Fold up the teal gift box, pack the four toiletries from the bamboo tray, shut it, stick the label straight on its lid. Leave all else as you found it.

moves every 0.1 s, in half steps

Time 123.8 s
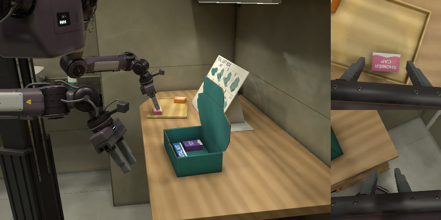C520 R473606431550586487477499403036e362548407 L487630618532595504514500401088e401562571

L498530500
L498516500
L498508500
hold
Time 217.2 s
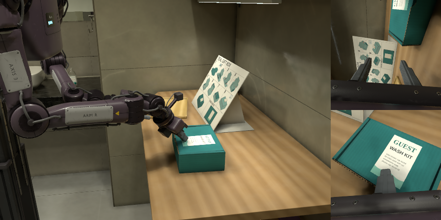C520 R515619499551576541563500422000e410567430 L484601531593527523473596498060e379560572

hold
hold
R493472497498500502520
R491434496498500502536
R489410484
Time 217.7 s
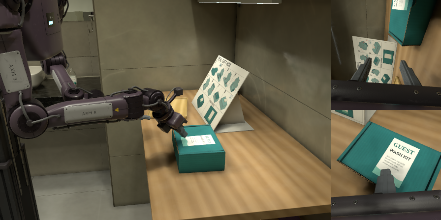C520 R514612499550576540563500422000e409567430 L484601531593527523473596498060e379560572

R482416467500500500540
R482428448500500500540
R482442434500500500540e463500521 L498498498
R480454424500500500539
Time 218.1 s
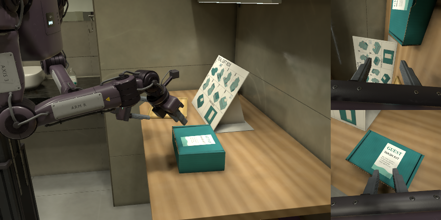C520 R511597489550576540563500422035e402568431 L484601531593527523473596498060e379560572

R478466417
R478476413
R476484417e492496544
R484494448e502498524
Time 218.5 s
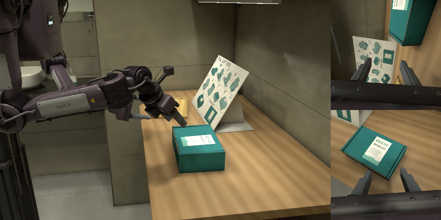C520 R506591471551576540563500422060e396567440 L484601531593527523473596498060e379560572

Re505498507
R500500498
hold
hold
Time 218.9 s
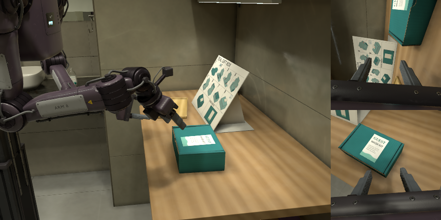C520 R506591468550576540563500422060e396567441 L484601531593527523473596498060e379560572

hold
R496498499
R496496499
hold
hold
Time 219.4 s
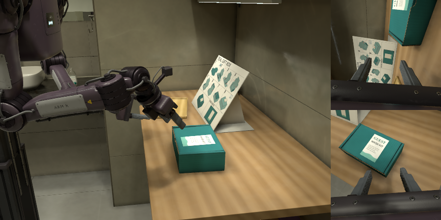C520 R506590468550576540563500422060e396567441 L484601531593527523473596498060e379560572

hold
hold
hold
hold
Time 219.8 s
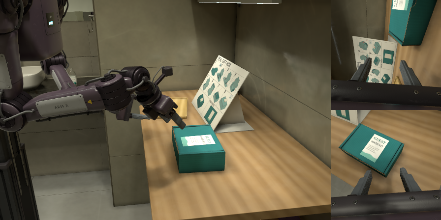C520 R506590468550576540563500422060e396567441 L484601531593527523473596498060e379560572

hold
hold
hold
hold
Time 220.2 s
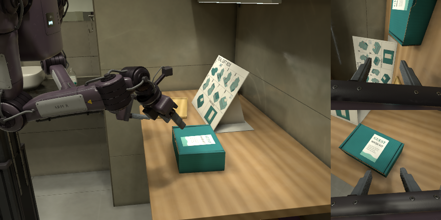C520 R506590468550576540563500422060e396567441 L484601531593527523473596498060e379560572

done
